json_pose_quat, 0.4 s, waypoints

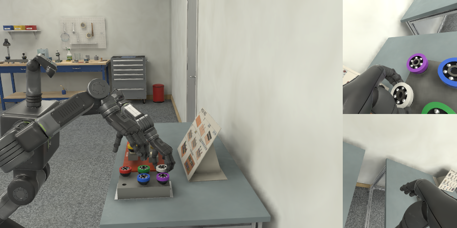R 474 -432 321, 0 0 -100, 88 -47 0, 96, tips 15 -12 123, 21 106 124, 4 106 125, -13 107 122, -28 104 102. L 592 -64 87, 0 0 -100, -82 57 0, 48, tips 15 -15 124, 24 -78 125, 6 -78 125, -10 -40 61, -21 -39 55. Base. Camera 535 -1391 706, 7 96 -26, 100 -8 -1
{"right": {"position": [0.474, -0.432, 0.321], "rotation": [0.003, -0.858, -0.514, 0.000], "gripper": 0.096, "thumb": [0.015, -0.012, 0.123], "index": [0.021, 0.106, 0.124], "middle": [0.004, 0.106, 0.125], "ring": [-0.013, 0.107, 0.122], "little": [-0.028, 0.104, 0.102]}, "left": {"position": [0.592, -0.064, 0.087], "rotation": [0.000, -0.462, 0.887, -0.001], "gripper": 0.048, "thumb": [0.015, -0.015, 0.124], "index": [0.024, -0.078, 0.125], "middle": [0.006, -0.078, 0.125], "ring": [-0.010, -0.040, 0.061], "little": [-0.021, -0.039, 0.055]}, "base": [0.000, 0.000, 0.000]}

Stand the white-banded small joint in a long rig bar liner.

{"right": {"position": [0.474, -0.431, 0.321], "rotation": [0.002, -0.858, -0.514, 0.000]}, "left": {"position": [0.593, -0.063, 0.132], "rotation": [-0.001, -0.464, 0.886, 0.000], "gripper": 0.034, "thumb": [0.016, -0.040, 0.119], "index": [0.022, -0.064, 0.123], "middle": [0.006, -0.064, 0.122], "ring": [-0.010, -0.041, 0.058], "little": [-0.021, -0.040, 0.052]}}
